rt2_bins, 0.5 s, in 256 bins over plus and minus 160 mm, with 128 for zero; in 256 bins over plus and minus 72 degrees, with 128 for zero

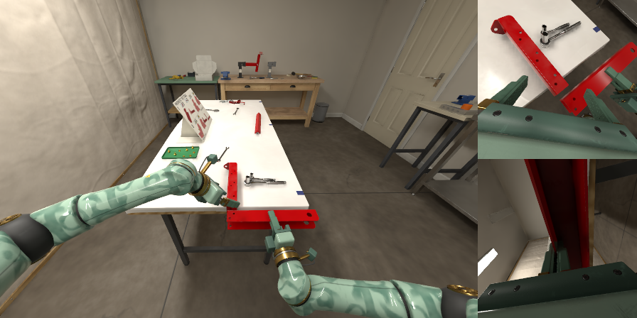R 519 -113 51, 99 14 0, 1 -2 -100, 3. L 569 49 104, 42 -49 -76, -75 -66 0, 110. Base. Head 0 35. Camera 179 0 531, 82 0 -58, 0 -100 0

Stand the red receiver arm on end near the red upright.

0 138 127 130 128 128 128 255 128 128 128 128 128 128 0 128 128 128 128 128
